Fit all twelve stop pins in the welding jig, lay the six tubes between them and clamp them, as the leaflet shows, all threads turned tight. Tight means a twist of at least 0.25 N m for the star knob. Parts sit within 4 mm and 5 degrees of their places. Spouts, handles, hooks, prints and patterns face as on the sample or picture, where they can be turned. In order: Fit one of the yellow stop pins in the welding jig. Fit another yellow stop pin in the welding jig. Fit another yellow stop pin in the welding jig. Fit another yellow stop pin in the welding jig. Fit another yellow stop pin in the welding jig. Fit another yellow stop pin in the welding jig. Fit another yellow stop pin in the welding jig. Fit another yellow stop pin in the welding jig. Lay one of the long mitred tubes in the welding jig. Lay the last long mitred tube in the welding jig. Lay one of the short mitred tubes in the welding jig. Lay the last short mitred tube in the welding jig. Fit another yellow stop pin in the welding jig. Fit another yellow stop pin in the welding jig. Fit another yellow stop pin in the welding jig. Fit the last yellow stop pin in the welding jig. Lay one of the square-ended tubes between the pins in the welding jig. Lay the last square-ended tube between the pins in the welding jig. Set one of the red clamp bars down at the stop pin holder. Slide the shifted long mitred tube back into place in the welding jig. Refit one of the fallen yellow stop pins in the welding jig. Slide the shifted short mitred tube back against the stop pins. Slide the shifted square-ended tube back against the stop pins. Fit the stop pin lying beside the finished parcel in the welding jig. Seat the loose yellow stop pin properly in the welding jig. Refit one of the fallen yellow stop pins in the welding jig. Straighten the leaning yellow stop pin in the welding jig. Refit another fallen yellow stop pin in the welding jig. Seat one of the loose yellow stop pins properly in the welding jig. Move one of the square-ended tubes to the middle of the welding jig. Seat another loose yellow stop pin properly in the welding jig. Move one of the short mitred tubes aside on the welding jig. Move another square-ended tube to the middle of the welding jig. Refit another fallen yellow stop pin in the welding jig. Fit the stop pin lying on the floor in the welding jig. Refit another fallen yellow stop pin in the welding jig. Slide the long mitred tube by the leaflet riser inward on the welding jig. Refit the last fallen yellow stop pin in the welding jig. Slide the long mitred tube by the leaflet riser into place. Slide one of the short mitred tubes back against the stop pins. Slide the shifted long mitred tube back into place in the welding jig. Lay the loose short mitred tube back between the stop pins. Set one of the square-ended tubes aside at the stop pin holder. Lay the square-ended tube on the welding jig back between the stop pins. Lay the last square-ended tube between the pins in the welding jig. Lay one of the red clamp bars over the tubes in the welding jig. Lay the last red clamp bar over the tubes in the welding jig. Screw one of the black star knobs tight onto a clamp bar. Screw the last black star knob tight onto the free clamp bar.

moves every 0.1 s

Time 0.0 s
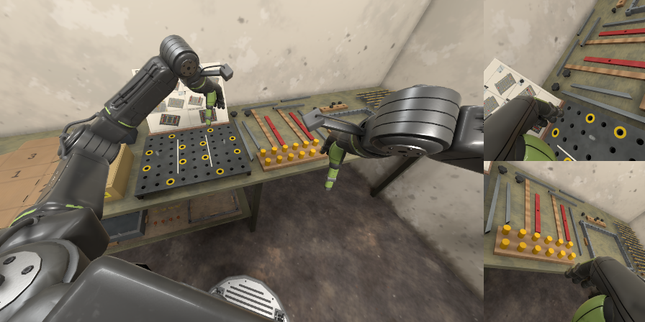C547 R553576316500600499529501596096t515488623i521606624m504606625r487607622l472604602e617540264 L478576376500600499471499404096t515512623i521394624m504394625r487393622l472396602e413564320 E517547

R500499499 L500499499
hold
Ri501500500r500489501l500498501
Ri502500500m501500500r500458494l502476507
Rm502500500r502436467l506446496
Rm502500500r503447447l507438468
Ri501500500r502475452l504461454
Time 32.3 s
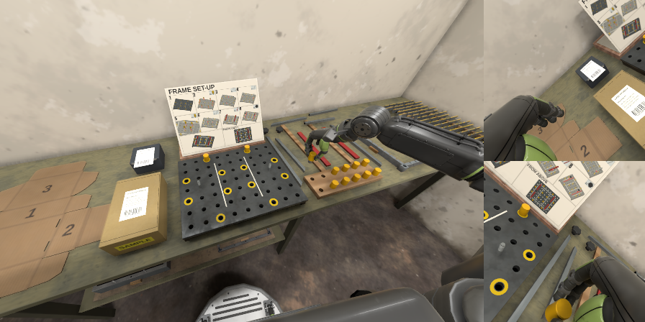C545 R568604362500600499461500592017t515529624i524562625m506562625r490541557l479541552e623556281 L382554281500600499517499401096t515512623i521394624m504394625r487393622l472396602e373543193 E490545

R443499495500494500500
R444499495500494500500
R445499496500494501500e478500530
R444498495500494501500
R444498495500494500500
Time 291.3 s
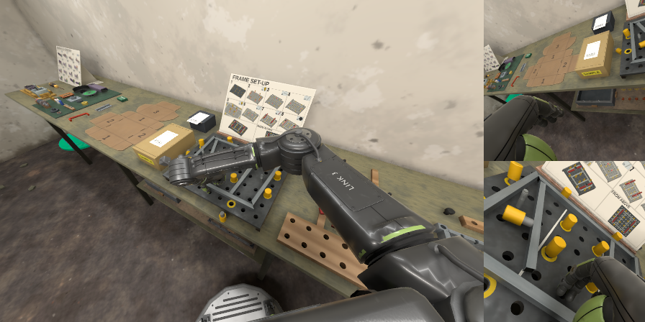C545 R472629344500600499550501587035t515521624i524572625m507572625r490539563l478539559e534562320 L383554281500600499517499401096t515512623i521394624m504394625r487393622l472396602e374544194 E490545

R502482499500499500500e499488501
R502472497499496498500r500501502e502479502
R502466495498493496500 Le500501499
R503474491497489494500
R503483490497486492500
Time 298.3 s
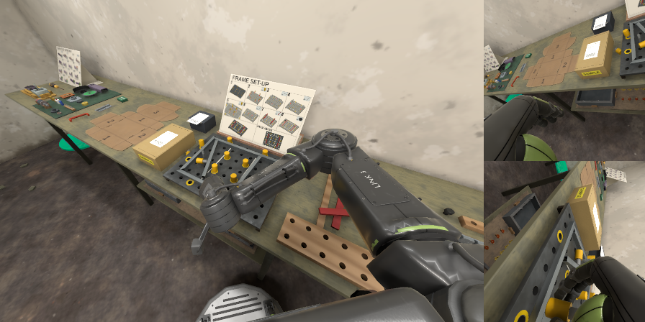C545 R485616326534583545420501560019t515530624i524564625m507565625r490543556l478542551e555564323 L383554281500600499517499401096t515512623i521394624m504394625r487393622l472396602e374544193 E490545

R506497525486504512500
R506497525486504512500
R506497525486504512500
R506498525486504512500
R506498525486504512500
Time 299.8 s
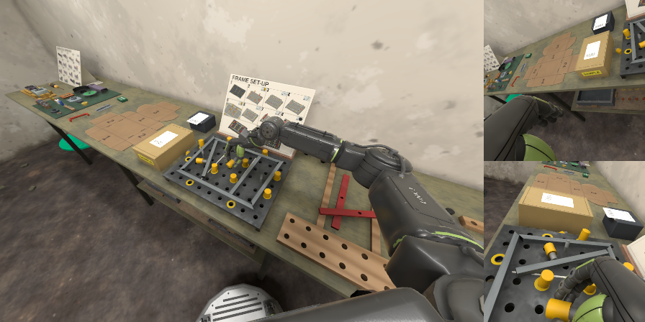C545 R491616364468590472435500576019t514530624i524564625m507565625r490543556l478542551e584572315 L382554281500600499517499401096t515512623i521394624m504394625r487393622l472396602e374544193 E490545

R507500523488504514500
R507502523489504514500
R505504521490504513500
R504511515492503510500
R503517508495501506500
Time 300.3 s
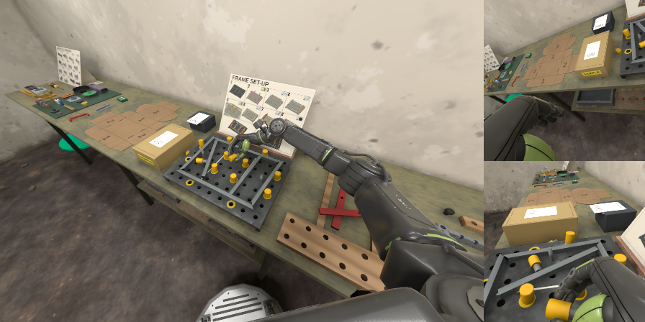C545 R492619374447575459440501580019t514530624i524564625m507565625r490543556l478542551e578581314 L382554281500600499517499401096t515512623i521394624m504394625r487393622l472396602e374544193 E490545

R502518502498501503500
R502514500
R501508499
hold
hold
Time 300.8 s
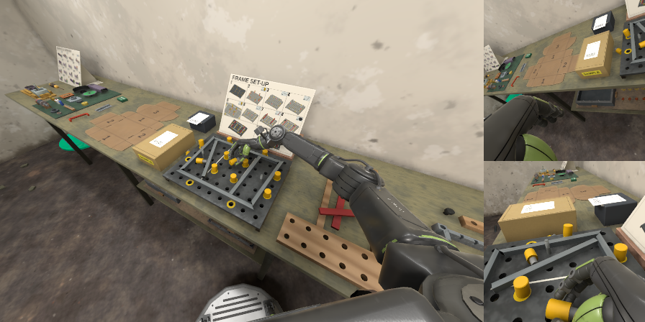C545 R493625375446573459440500580019t513530624i524564625m507565625r490543556l478542551e576585313 L382554281500600499517499401096t515512623i521394624m504394625r487393622l472396602e374544193 E490545

hold
R501502499
R501507499
R501508499t503515496
R501505500
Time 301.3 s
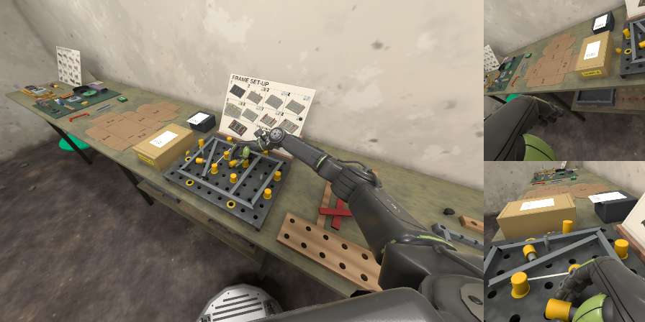C545 R493627375446574459440500580019t514530624i524564625m507565625r490543556l478542551e575586313 L382554281500600499517499401096t515512623i521394624m504394625r487393622l472396602e374544193 E490545

hold
R501500499
hold
hold
Rt501511497i499496499m499494498
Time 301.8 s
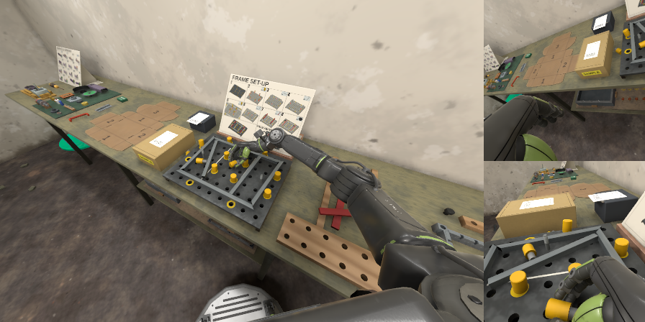C545 R492628375446574459440500580019t514530624i524564625m507564625r490543556l478542551e575586313 L382554281500600499517499401096t515512623i521394624m504394625r487393622l472396602e374544193 E490545

Rt500504499i500499499m500498499
Rt500499500i500501500m500501500
Rt500497500i500503500m500503500
Rt500495500i500505500m500505500
Rt501493500i500506500m500507500r500498503l500498504
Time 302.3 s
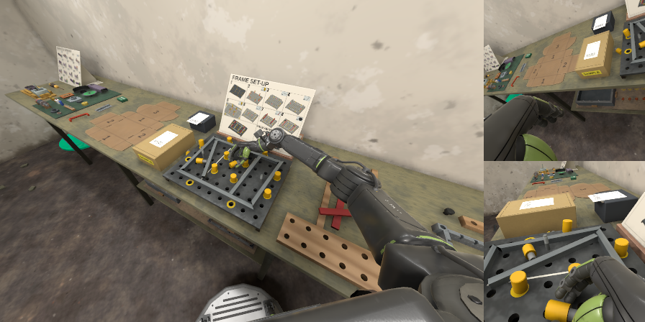C545 R493628375446574459440500580027t514526624i524568625m506568625r490543556l478542551e575586313 L382554281500600499517499401096t515512623i521394624m504394625r487393622l472396602e374544193 E490545

Rm500505500l500499503
Rt501497500m500502500r500498507l501498506
Ri500501501r500500504l501499504
R501493499r500499503l500500503
R501486499r500500502l500500502
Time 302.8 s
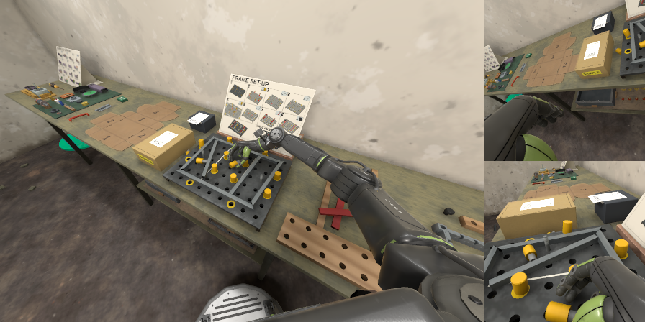C545 R492627375446574459440500580035t515522624i524572626m506572625r490541563l478540557e575586313 L382554281500600499517499401096t515512623i521394624m504394625r487393622l472396602e374544193 E490545

R501481499r500500502
R501479499501499499500r500500502e505487504
R501483499504499495500r500500502l501500501
R499489498508500490500
R499493497510500487500
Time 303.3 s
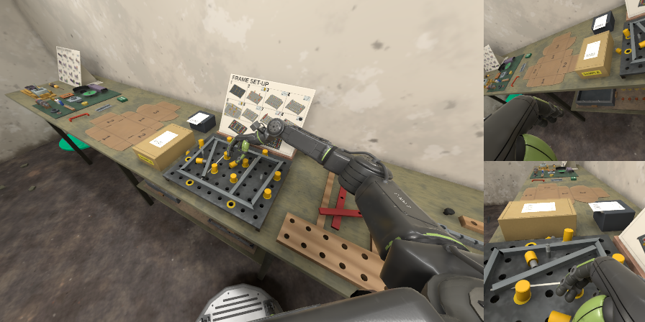C545 R492619375454582465440500580035t515522624i524572626m506572625r490541565l479539559e578579315 L382554281500600499517499401096t515512623i521394624m504394625r487393622l472396602e374544193 E490545

R498493497511500486500
R498495497511500485500
R498496497512500485500
R498497497512500485500
R497497497511500485500
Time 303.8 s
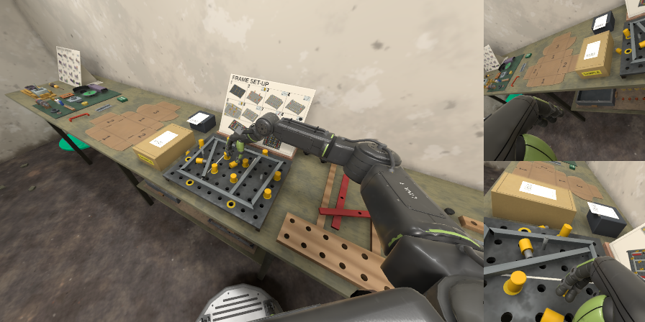C545 R492618374479596484440500580035t515522624i524572626m506572625r490541565l479539559e578570317 L382554281500600499517499401096t515512623i521394624m504394625r487393622l472396602e374544193 E490545

R497497496511499485500
R498498496511499485500e490484506
R498498497512500485500
R498498497512500485500
R497499496511500486500
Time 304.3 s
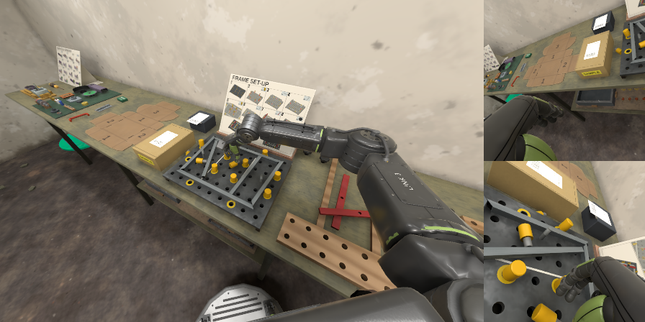C545 R491618374507600504439501580035t515522624i524572626m506572625r490541565l479539559e573563320 L383554281500600499517499401096t515512623i521394624m504394625r487393622l472396602e374544193 E490545

R498499497511500486500
R498499497511499485500
R498499497512500485500
R497499497512500485500
R498500496511500485500
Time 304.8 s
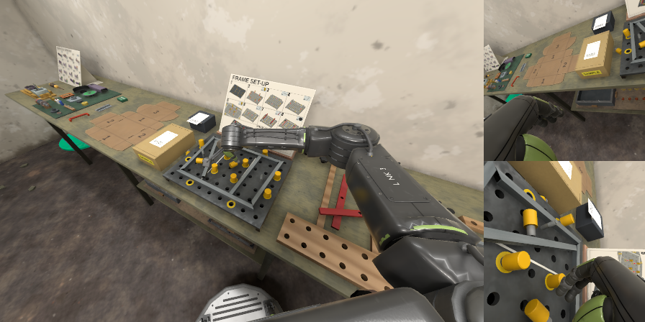C545 R490618374533591525439501579035t515522624i524572626m506572625r490541565l479539559e564560322 L383554281500600499517499401096t515512623i521394624m504394625r487393622l472396602e374544193 E490545

R498501496511500485500e478495502
R498501497512499485500e476493502
R498501498512500486500
R499502497511500486500
R498501497511500486500
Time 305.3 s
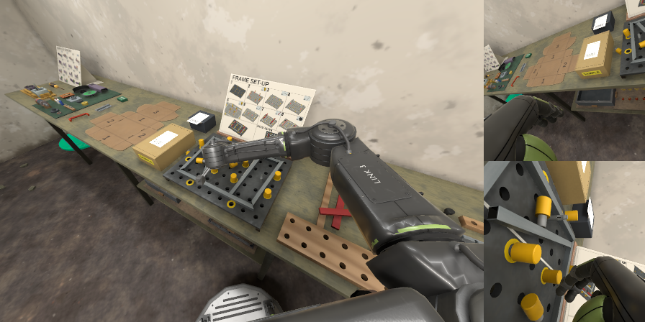C545 R490618373555572542439500579035t515522624i524572626m506572625r490541565l479539559e552558323 L383554281500600499517499401096t515512623i521394624m504394625r487393622l472396602e374544193 E490545

R499503497510500487500
R500507498506500492500
R501509499503500496500
R501506499
hold
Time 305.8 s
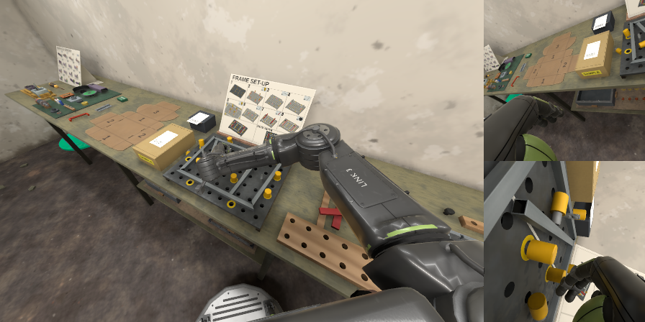C545 R490621373563561548439501579035t515522624i524572626m506572625r490541565l479539559e546561322 L383554281500600499517499401096t515512623i521394624m504394625r487393622l472396602e374544193 E490545

hold
R501504498500499500500
R501510498500498500500
R501514498
R502514499
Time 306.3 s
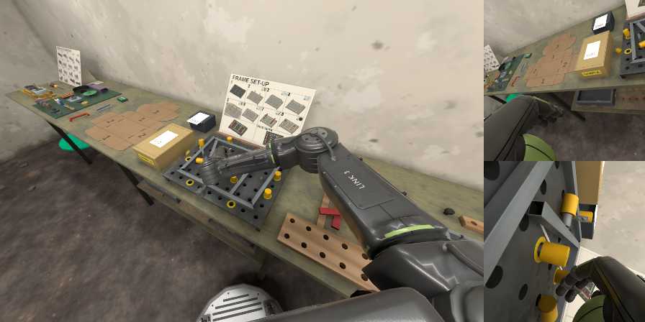C545 R490626372562561549438501578035t515522624i524572626m506572625r490541565l479539559e546563322 L383554281500600499517499401096t515512623i521394624m504394625r487393622l472396602e374544193 E490545

R501511499
R501507499
R501503499
hold
hold
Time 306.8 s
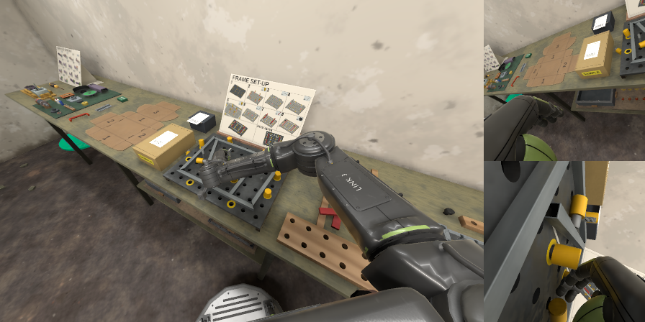C545 R490629373562561549438501578035t515522624i523571626m506572625r490541565l479539559e545566322 L383554281500600499517499401096t515512623i521394624m504394625r487393622l472396602e374544194 E490545

Rt500506500i500493500m500494500
Rt500512500i500488500m500488500
hold
Rt500504500m500495500
Ri500495498m500500499
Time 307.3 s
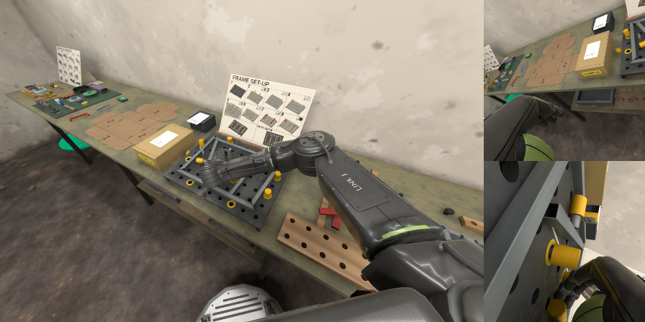C545 R490628373562561549438500578020t515528625i523564627m506562626r490541565l479539559e545565322 L383554281500600499517499401096t515512623i521394624m504394625r487393622l472396602e374544194 E490545

Rt501510497i500493497m500497498r500500499l500500499
Rt502517495i499491497m499494498r500500497l500500497
Rt502519494m499493497
Ri499490497m499492497r500500497
R501497499i499489497r500500497l501501498
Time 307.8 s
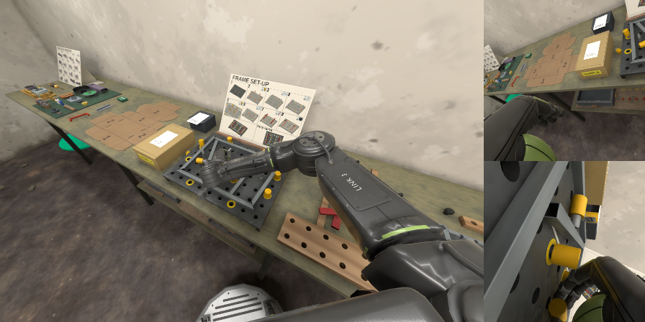C545 R490628373562561549438500578018t515530624i524563626m506562625r490541562l479539556e545565322 L383554281500600499517499401096t515512623i521394624m504394625r487393622l472396602e374544194 E490545

R501495499l501501498
R501492500t502514496i498490497m500494498r500500497l501501498
R501491500t501511497i498491497m501495498l500500498
R501493499r500501497l500500498
Rm500496498l500500498e499496500
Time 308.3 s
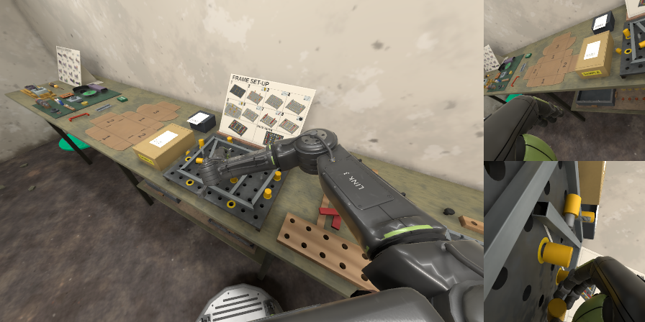C545 R490626372562562549438501578018t515529624i524563626m506561625r490541559l479540553e546564322 L383554281500600499517499401096t515512623i521394624m504394625r487393622l472396602e374544193 E490545

Rt502514496i498490497m500495498l500501498
Rt502516495r499501498
R501498499t502518495i498489497m500494498
R501493499r499501499l500501499
R501488499499500501500t502517495m499494497
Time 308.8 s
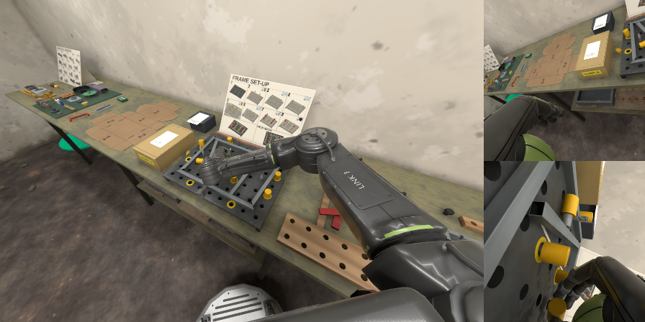C545 R490625372562562549438501578017t515530624i525564626m507561625r490542556l478542551e546563322 L383554281500600499517499401096t515512623i521394624m504394625r487393622l472396602e374544193 E490545

R502486499497499503500i497488496m499493497
R503487499495498506500
R504490499493497510500
R504491500490496512500
R505493500488496513500e528494500
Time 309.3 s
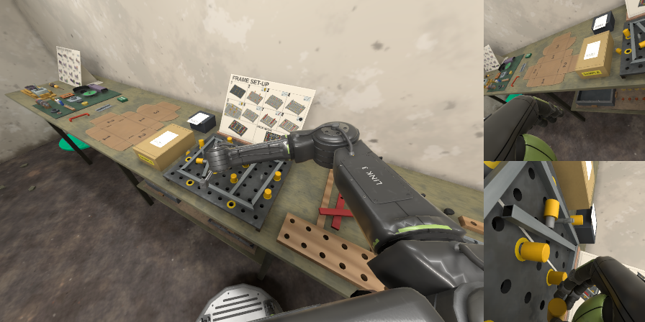C545 R490620372549576542434501575017t515530624i523564626m506561625r489542556l478542551e555560323 L383554281500600499517499401096t515512623i521394624m504394625r487393622l472396602e374544193 E490545

R504493499488495513500e527495499
R504494499488495513500e526497498
R504495500488495513500e525499497
R505495500488496512500e521499497
R505495500487496512500
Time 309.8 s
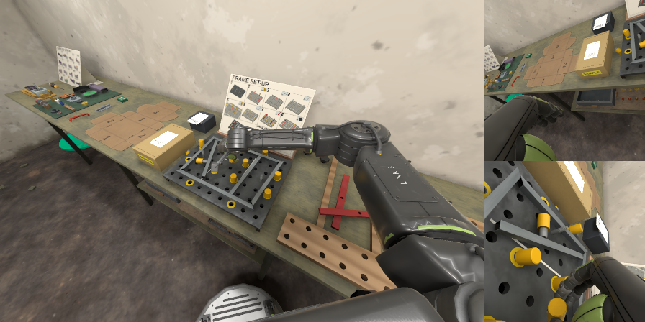C545 R491619372528592528428501569017t515530624i523564626m506561625r489542556l478542551e568558322 L383554281500600499517499401096t515512623i521394624m504394625r487393622l472396602e374544193 E490545

R504496500487495512500
R504497500487495512500
R505497500487496512500
R505497500487496512500
R504497501486495511500
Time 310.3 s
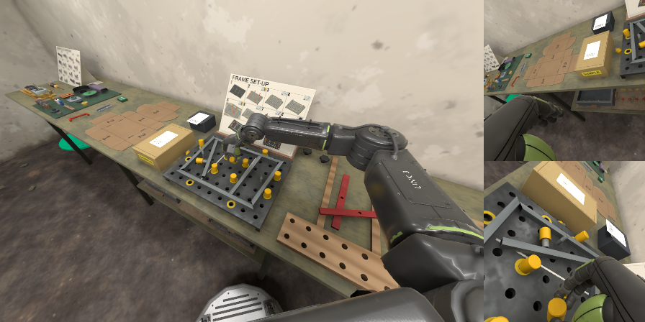C545 R492618371503600503422500562017t515530624i523564626m506561625r489542556l478542551e576560320 L383554281500600499517499401096t515512623i521394624m504394625r487393622l472396602e374544193 E490545

R504497501486495511500
R504497500486496511500
R504498500486496510500
R504498500486495510500
R503498500485495510500
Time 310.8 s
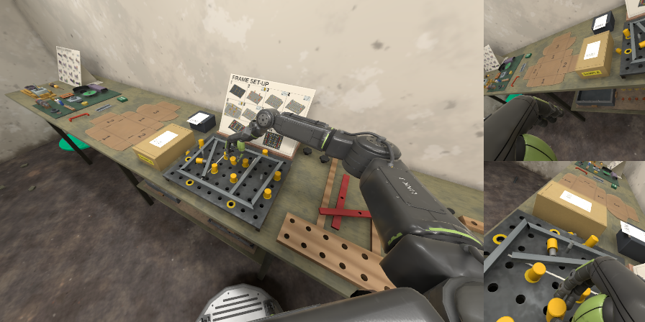C545 R493617371485596477417500555017t515530624i523564626m506560625r489542556l478542551e577566319 L382554281500600499517499401096t515512623i521394624m504394625r487393622l472396602e374544193 E490545

R503498500486495510500
R503498500487496509500
R502498500490497506500
R502498499493498504500
hold
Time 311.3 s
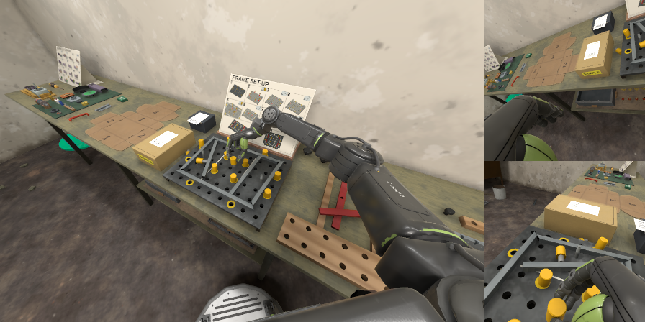C545 R493616370475587458414500550017t515530624i523564626m506560625r489542556l478542551e571571319 L382554281500600499517499401096t515512623i521394624m504394625r487393622l472396602e374544193 E490545

hold
hold
R501491499
R501484495500499500500
R500484481500496500500e514493497
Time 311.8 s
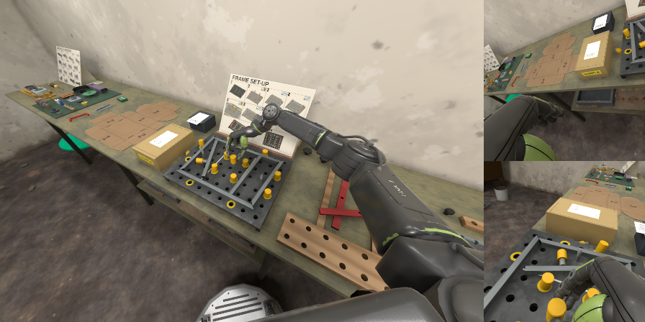C545 R493612369476587458413500549017t515530624i523564626m506560625r489542556l478542551e571570319 L382554281500600499517499401096t515512623i521394624m504394625r487393622l472396602e374544193 E490545

R500490466501494501500e523496495
R500495457501493501500e527499492
R500497454501492501500
R499498454501492501500
R499499454501492501500
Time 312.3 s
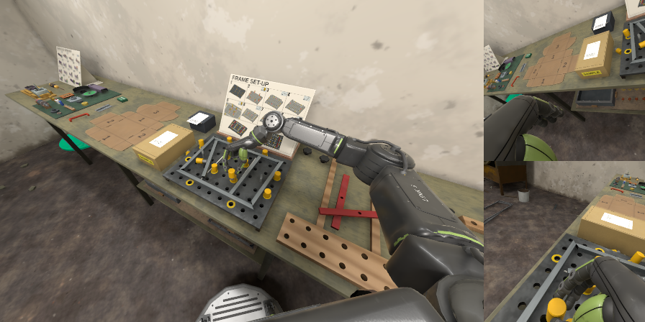C545 R492611346481588457407497537017t515530624i523564626m506560625r489542556l478542551e584570315 L382554281500600499517499401096t515512623i521394624m504394625r487393622l472396602e374544193 E490545

R499499454501491501500
R499500457501492501500e513499494
R499507466501494501500
R500515477501496501500
R501519488
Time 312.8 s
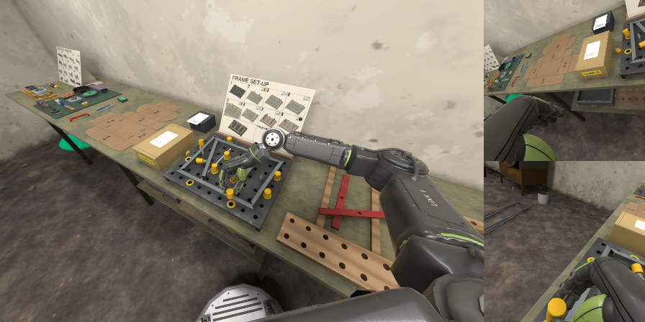C545 R491614329484589457404496527017t515530624i523564626m506560625r489542556l478542551e590572312 L382554281500600499517499401096t515512623i521394624m504394625r487393622l472396602e374544193 E490545

R501517496499499500500
R501510500
hold
hold
hold
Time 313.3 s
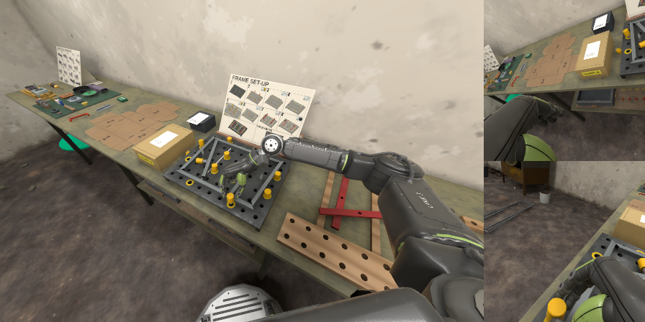C545 R491619328485589456403496526017t515530624i523564626m506560625r489542556l478542551e590575311 L382554281500600499517499401096t515512623i521394624m504394625r487393622l472396602e374544193 E490545

R501502500
R501506500
R501509500
R501510500
R502511499
